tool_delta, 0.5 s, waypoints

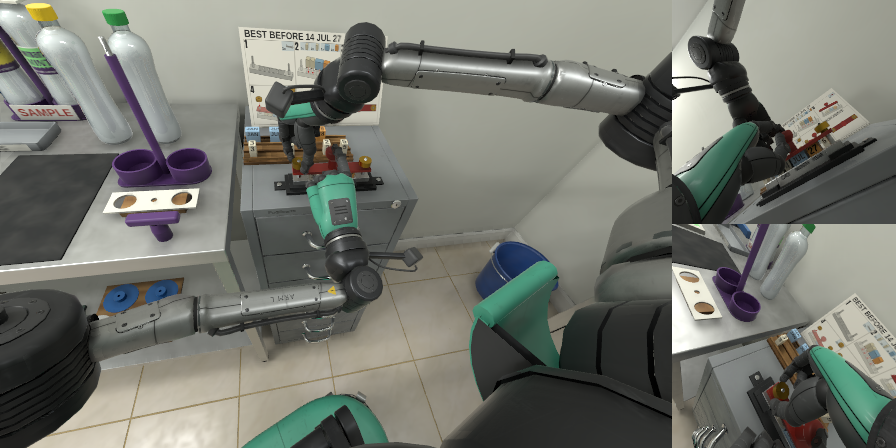R -41 300 401, -1 100 1, -66 -1 75, 16, tips 16 25 125, 15 67 126, 6 45 70, -10 41 63, -21 41 56. L 22 328 381, -22 45 87, 14 89 -43, 0, tips 32 -78 94, 29 -110 122, 6 -40 64, -10 -37 59, -22 -38 55. Base. Head -31 40. Camera 1223, 8 76 64, 99 -10 0

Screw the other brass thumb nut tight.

R499501501500500501484t489514499i512485498m500500499r500500499l500500500 L499506504497499501500t500500500i497524504m500500500r500500500l500500501 B500500500 E500500
